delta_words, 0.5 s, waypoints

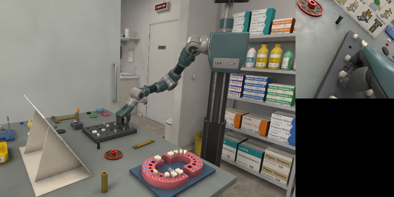R -129 416 1074, 0 100 0, -77 0 -63, 0, tips 15 36 124, 16 60 126, 6 44 72, -10 41 63, -21 40 57. Base. Camera 459, 1 21 98, 100 -4 0

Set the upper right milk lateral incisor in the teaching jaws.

R right 23 up 51 near 49 ccw 2 close 1t501510497i501490497m500500495r500500495l500501497 B500500500
